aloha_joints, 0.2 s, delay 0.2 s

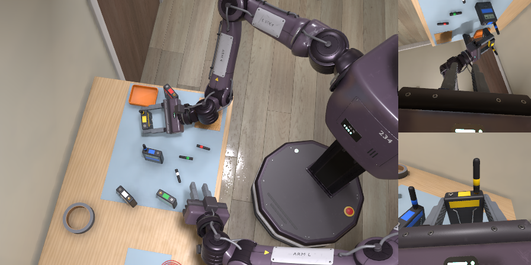R joints 67 77 -121 108 53 -58 -120, 529 -481 128, 80 -54 -26, -47 -83 29, 64. L joints 102 3 -134 61 23 55 -107, 537 -170 238, -33 -79 -52, 74 -56 38, 26. Torso joints 721. Camera 686 40 1302, -22 -30 -93, -81 58 0
[1.786, 0.045, -2.343, 1.067, 0.407, 0.962, -1.859, 0.23, 1.174, 1.344, -2.107, 1.878, 0.921, -1.019, -2.088, 0.59, 0.721]

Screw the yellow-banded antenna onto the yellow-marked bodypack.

[1.787, 0.046, -2.344, 1.069, 0.407, 0.962, -1.859, 0.23, 1.025, 1.212, -2.047, 1.527, 0.942, -0.994, -1.630, 0.50, 0.721]
